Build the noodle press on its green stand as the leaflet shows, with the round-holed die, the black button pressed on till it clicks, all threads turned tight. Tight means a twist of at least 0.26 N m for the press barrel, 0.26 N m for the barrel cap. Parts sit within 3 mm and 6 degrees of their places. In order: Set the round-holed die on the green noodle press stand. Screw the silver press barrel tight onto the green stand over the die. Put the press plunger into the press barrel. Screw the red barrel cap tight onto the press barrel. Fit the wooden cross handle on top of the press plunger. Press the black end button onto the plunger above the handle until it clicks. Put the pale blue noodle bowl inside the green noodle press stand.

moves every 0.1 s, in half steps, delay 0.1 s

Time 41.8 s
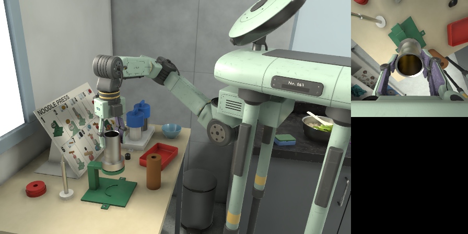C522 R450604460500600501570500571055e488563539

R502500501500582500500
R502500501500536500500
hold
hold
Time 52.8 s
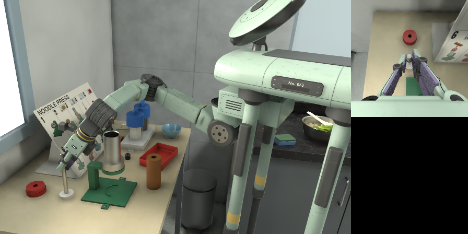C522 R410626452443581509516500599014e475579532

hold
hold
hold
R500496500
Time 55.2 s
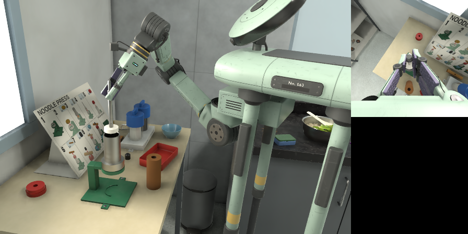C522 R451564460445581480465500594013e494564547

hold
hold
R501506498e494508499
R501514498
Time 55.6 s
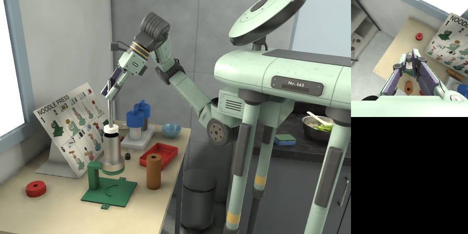C522 R451564460445581479464500593013e494564548

R500520500
R500522500
R500528500
R500538500
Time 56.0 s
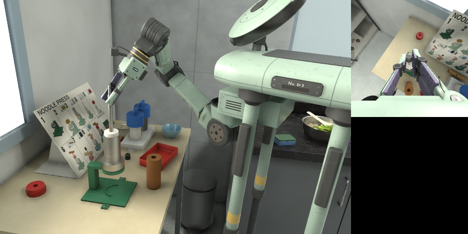C522 R451568460445581479464500593013e494567548

R500552500
R500562500
R502566501e495540516
R500566500
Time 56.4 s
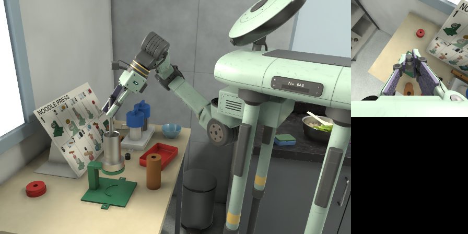C522 R451580460445581479465500594013e494572551

R500558500
R502546501
R502530501
R500518500
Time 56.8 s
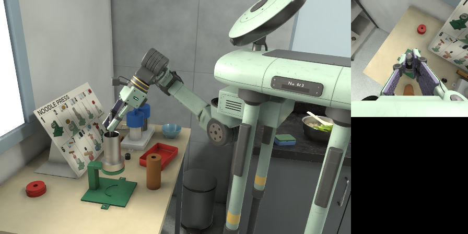C522 R451590460445581479464500593013e493579554

R500508500
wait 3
R500500500500500500500
hold
hold
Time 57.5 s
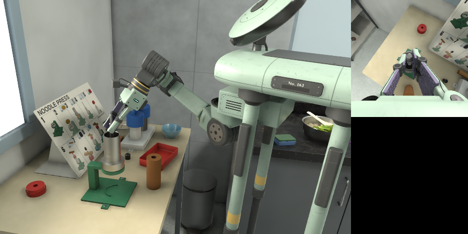C522 R451592460445581479465500593013e494580555

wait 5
R500500500500500500517
hold
hold
hold
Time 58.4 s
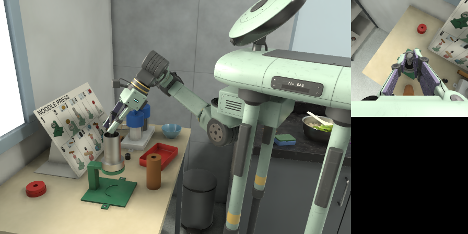C522 R451592460445581479464500593022e494580555

hold
hold
R502496501500500500540
R508484502501500498540
R517468506499500497540
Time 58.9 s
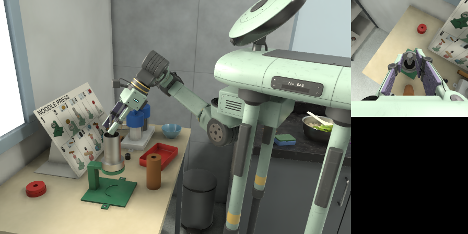C522 R451592460445581479464500593031e494579555

R529442510498500499540
R526426511502500501540
R480436498506494501534
R427458482511488502500e468478460
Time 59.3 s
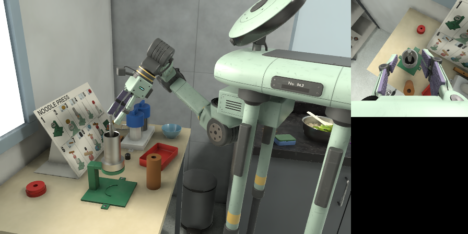C522 R455583462445581479465501594058e496573554

R390484473514484504500
R383504473517482503500
R382520475520480505500
R384536479522478506500
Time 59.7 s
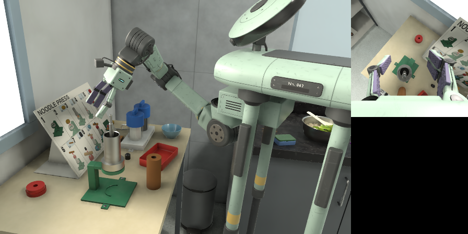C522 R437576457447582481455491589088e489570545

R390556485524476507500
R397572492524474507500
R410586497524472507500e468544483
R419598502524472503500
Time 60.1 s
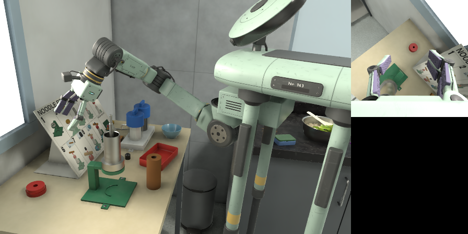C522 R414586454447584486441476577088e481573538

R430606504525470489500
R439608508524470475500
R445612509524470463500
R448612508522472455500
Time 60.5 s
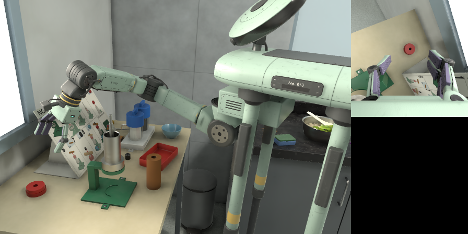C522 R399607455457590490424470558088e474581532

R449606507518474455500
R447604506514476457500
R451596503511480467500
R455584501509484477500
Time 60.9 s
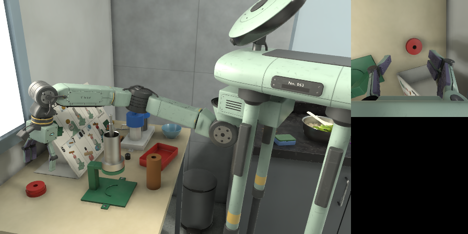C522 R388629457489599497408491538088e465588513

R469564500505488489500
R484542500502494497500
R492522502502498501500
hold
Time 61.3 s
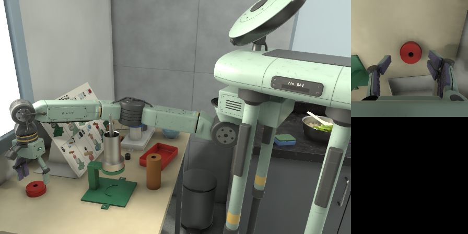C522 R382643457501600500405501530088e461594497

hold
hold
R499522502
R501544503
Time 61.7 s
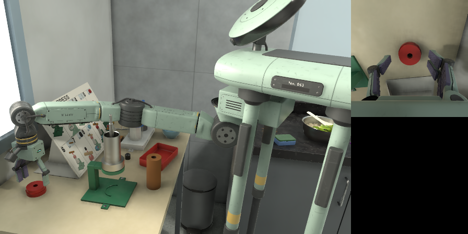C522 R381644457500600501404500529088e461594497

R501548503
R500534500
R500518500
R500508500
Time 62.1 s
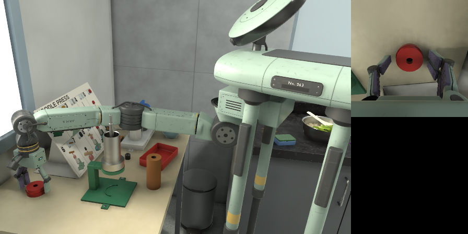C522 R381652457500600501404500530088e461598499

hold
hold
R500498500500500500467
hold
R500500500
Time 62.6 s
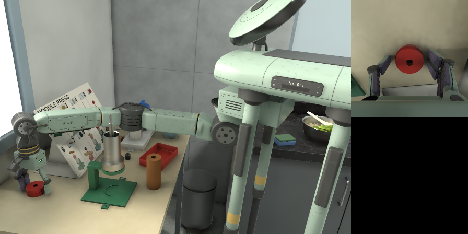C522 R381653457500600501404500530088e461599499

hold
hold
hold
hold
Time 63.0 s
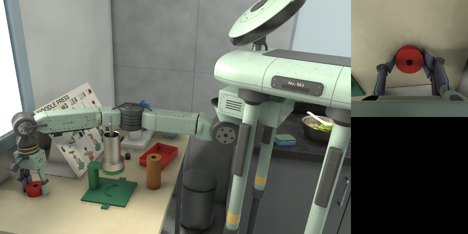C522 R381653457500600501404500530065e461599499

hold
R500496500
R500480500500498500500
R504460500500492500500
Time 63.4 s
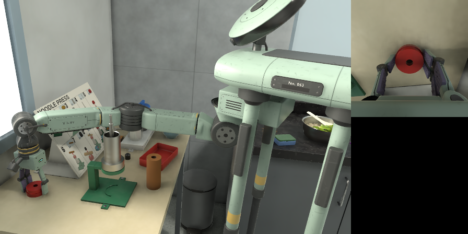C522 R381653457500600501404500530064e461599499

R520434502500476500500
R537414504500458500500
R552402506500440500500e512460549
R561402504501428498500
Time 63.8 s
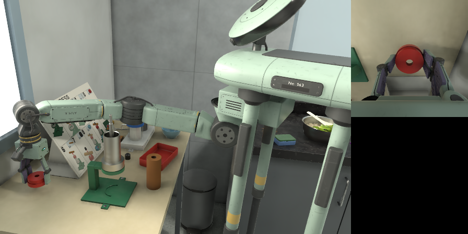C522 R385641458500600501401499513064e462592503

R559408503499422497500e518448539
R555412503499420497500e521440531
R550416502499422497500
R548420498501422498500
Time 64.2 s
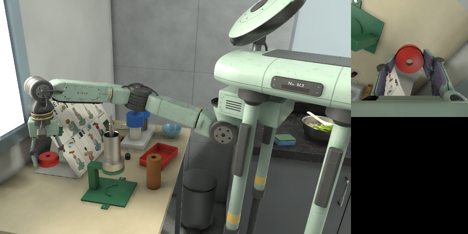C522 R397621458499600501408499460064e466582513

R546422497501420498500
R545424499501420498500
R548424498499420497500
R549426500499422497500e522456511
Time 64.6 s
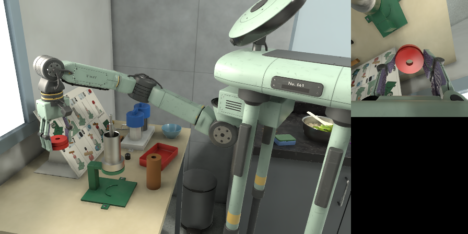C522 R407604458499600501445500416064e469574516

R552428499500422500500e523452512
R557428499500422500500
R561432500501422498500
R567432501501422498500e529458513
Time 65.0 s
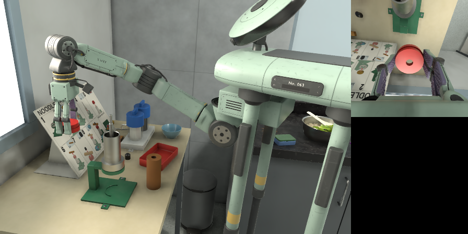C522 R418589458499600500499500400064e474566519

R582438500501422498500e541450525
R596444504501424498500e548450533
R597464505499434497500e542468539
R592484507499448497500e532488540
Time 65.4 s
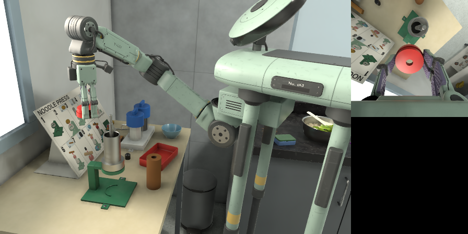C522 R435576459499600500554501416064e482557524

R567502505499466497500e516504531
R542510504499480497500
R520508502
R506502501501498498500
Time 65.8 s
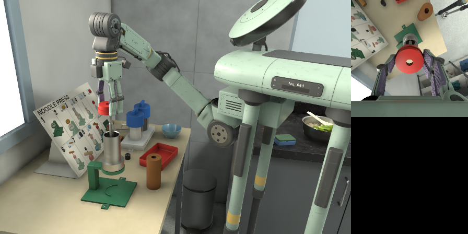C522 R449575460499600500575500434064e486556531

R500500500
hold
hold
hold
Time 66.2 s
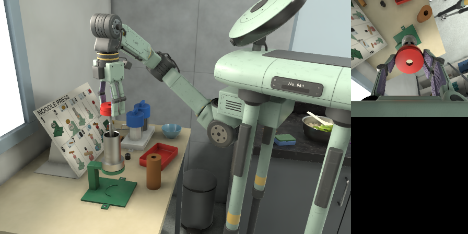C522 R450575460500600500576500435064e486556531

R500514500
R500528500
R499536502
R499536502
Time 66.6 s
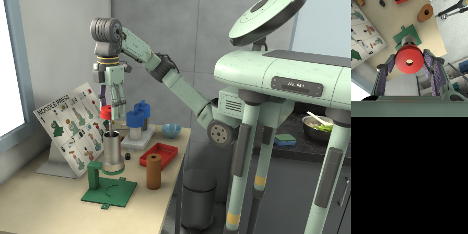C522 R450579460500600500576500435064e486558532

R500538500
R500538500
R498538499
R500536500
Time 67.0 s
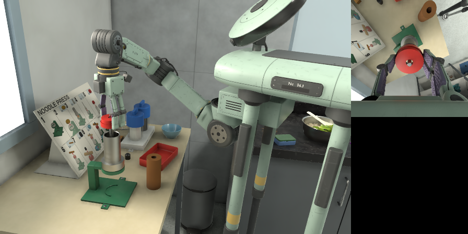C522 R450587460500600500576500435064e485562535

R500532500
R500526500
R500516500
hold
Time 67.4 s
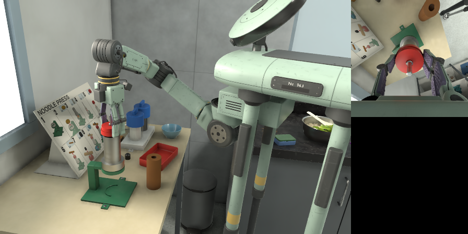C522 R450593460500600500576500435064e484565536

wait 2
R500500500
R500506500
R500510500
R500512500
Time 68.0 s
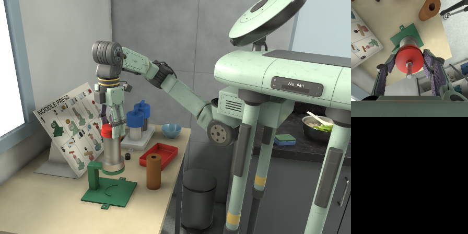C522 R450595460500600500576500435064e484566537

R502510501
R502510501
R500506500
hold
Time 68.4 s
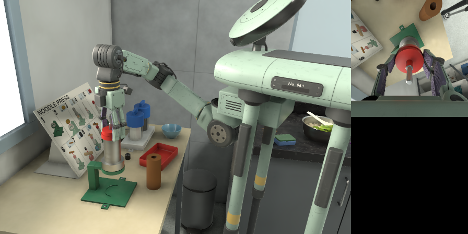C522 R450597460500600500576500435064e484567538

R500502500
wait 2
R500502500500550500500e517474503
R500502500500600500500
R500502500500622500500e529456501
R500502500500624500500e513480501
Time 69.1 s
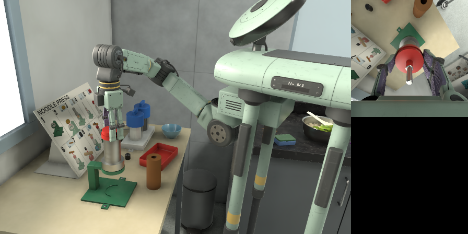C522 R450597460500600500550500413064e487562538

R500502500500624500500e503496499
R500502500500624500500e497506501
R500502500500624500500e499504502
R500502500500622500500e503496502
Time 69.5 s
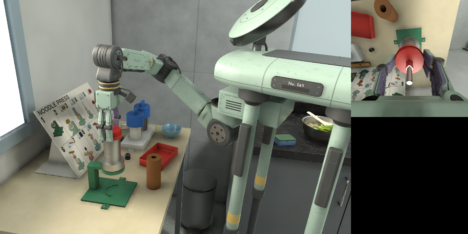C522 R450597460500600500463500407064e488560538

R500502500500622500500e502500501
R500502500500624500500e499504502
R500502500500624500500e502498501
R500502500500624500500e503496502
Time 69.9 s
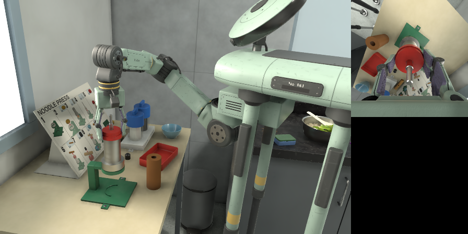C522 R450597460500600500405500470064e489560538

R500502500500622500500e499504502
R500502500500622500500e495510501
R500502500500624500500e499504502
R500502500500622500500e501500503
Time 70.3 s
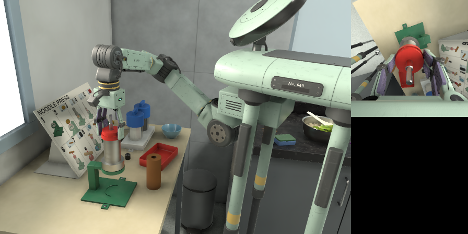C522 R450597460500600500418500557064e488560538

R500502500500624500500e499504502
R500502500500624500500e502500501
R500502500500624500500e503496502
R500502500500624500500e499500502
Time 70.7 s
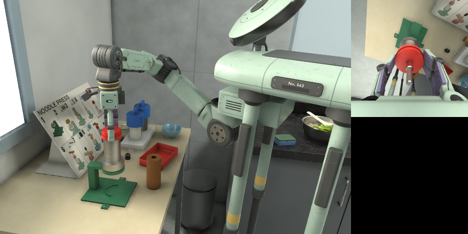C522 R450597460500600500492500600064e489560538

R500502500500624500500e499502502
R500502500500624500500e503498499
R500502500500626500500e500500500
R500502500500616500500e508488498
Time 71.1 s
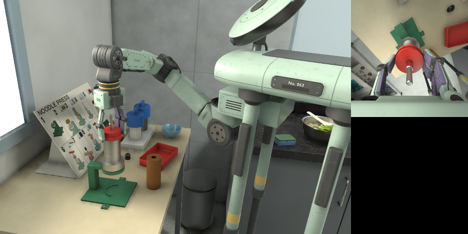C522 R450597460500600500573500569064e489559538

R500500500500574500500
R500500500500530500500
hold
hold
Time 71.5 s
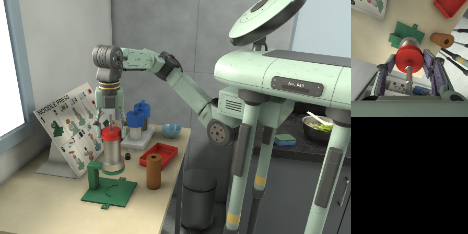C522 R450597460500600500598500520064e491557538

R500502500500500500512
hold
R500500500
hold
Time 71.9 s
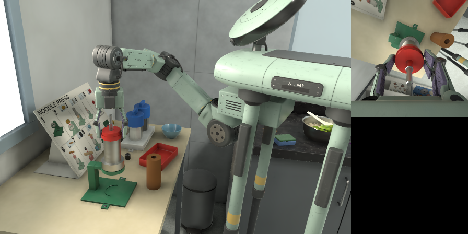C522 R450597460500600500598500519072e491557538

R500500500500492500500
R500500500500450500500
R500500500500406500500e468546499
R498500499500382500500
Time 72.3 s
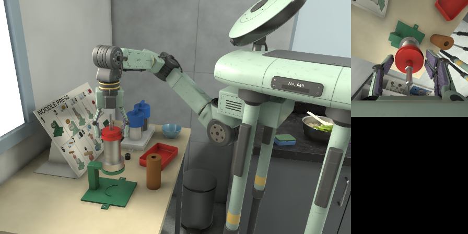C522 R450597460500600500594500533076e490559538

R500500500500378500500
R500500500502378501500e481526496
R500502500502380501500e490512497
R500500500500378500500e496506500
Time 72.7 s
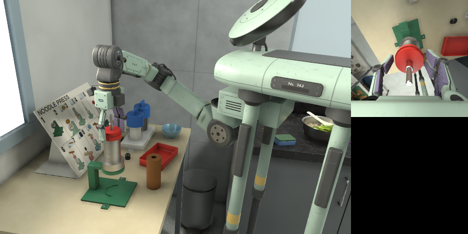C522 R450597460500600500535500594076e483569538

R500500500500376500500e502496501
R500500500500378500500e504492500
R500500500500376500500e500500500
R500500500500378500500e500502500
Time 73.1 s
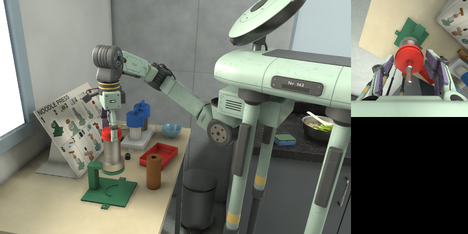C522 R450597460500600500449500586076e483568538

R500500500500378500500e500502500
R500500500500376500500e500500500
R500500500500378500500e503494502
R500500500500376500500e497504501
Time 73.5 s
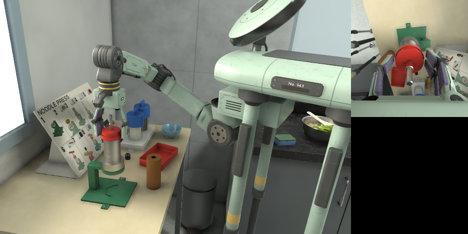C522 R450597460500600500401500515076e483569537

R500500500500376500500e498504499
R500500500500378500500e503496499
R500500500500378500500e503496502
R500500500500376500500e500498500
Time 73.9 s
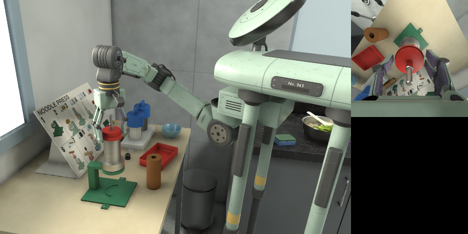C522 R450597460500600500426500433076e483569537

R500500500500388500479e497504501
R500500500500426500500
hold
R500502500500496500500
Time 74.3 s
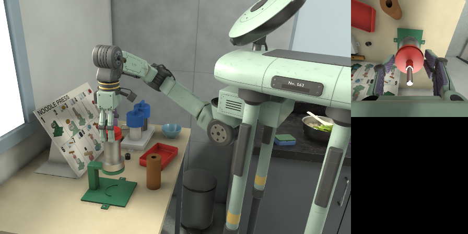C522 R450597460500600500493500400068e482570537

hold
hold
hold
hold
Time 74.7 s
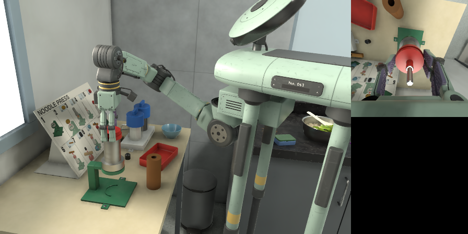C522 R450597460500600500495500400064e482570537

R500502500500508500500
R500502500500550500500e519474504
R500502500500596500500
R500502500500620500500
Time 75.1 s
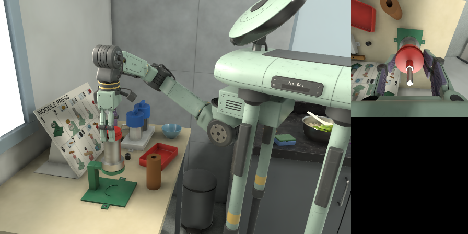C522 R450597460500600500490500400064e483568538

R500502500500626500500e522466502
R500502500500622500500e507488500
R500502500500624500500e504494500
R500502500500624500500e500500500
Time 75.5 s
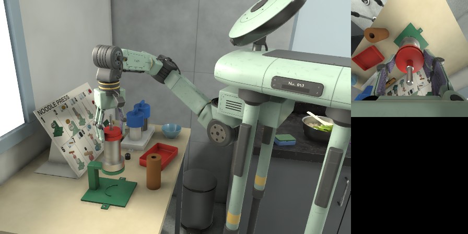C522 R450597460500600500413500451064e488561538

R500502500500624500500e497504501
R500502500500622500500e500498500
R500502500500626500500e501498498
R500502500500624500500e498502499
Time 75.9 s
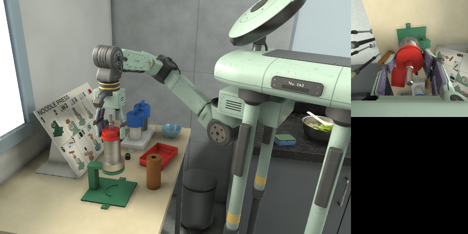C522 R450597460500600500407500537064e488560538

R500502500500624500500e500500500
R500502500500624500500e503496499
R500500500500624500500e500502500
R500500500500624500500e499502502
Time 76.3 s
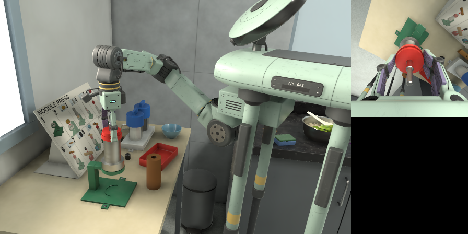C522 R450597460500600500470500596064e489560538

R500500500500622500500e502496501
R502500501500624500500e502498501
R502500501500622500500e495510501
R502500501500622500500e502500501
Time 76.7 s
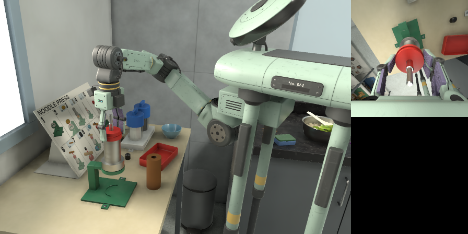C522 R450597460500600500557500582064e489560538

R500500500500616500500e502498501
R500500500500574500500
R500500500500530500500
hold
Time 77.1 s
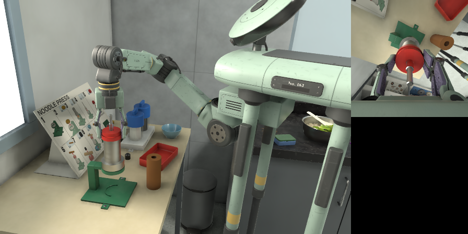C522 R450597460500600500598500522064e489560538

hold
R502500501500500500512
hold
R500500500
